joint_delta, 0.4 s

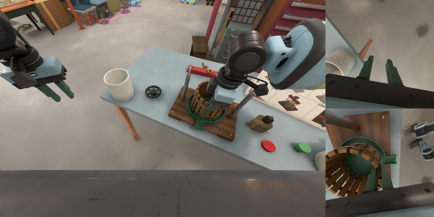R joints 130 45 -99 118 94 -85 -1, 451 -187 896, 1 0 -100, -95 30 -1, 10. L joints -23 117 58 115 105 -85 67, 451 337 952, -1 1 -100, -35 94 1, 32. Torso joints 359. Base. Head 0 56. Camera 202 0 1248, 56 0 -83, 0 -100 0

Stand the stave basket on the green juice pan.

R495500498502491503503490 L500499500501500500500500 B500500500 E499500
